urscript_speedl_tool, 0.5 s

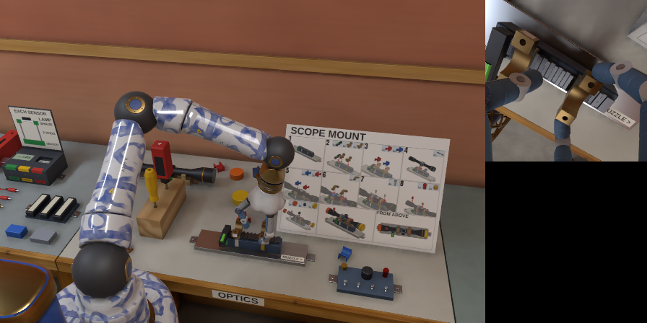R 20 835 892, -17 98 8, 96 19 -23, 58, tips 0 -33 145, 35 15 146, -36 15 146. Base. Camera 915, -2 57 82, 100 3 0

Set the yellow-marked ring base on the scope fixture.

speedl(in_tool([0.000, 0.000, 0.000, 0.00, 0.00, 0.00]), a=5)
rq_move(121)
set_thumb([0.000, -0.029, 0.004])
set_index([0.036, 0.017, 0.007])
set_middle([-0.034, 0.017, 0.006])
set_base([0.000, 0.000, 0.000])
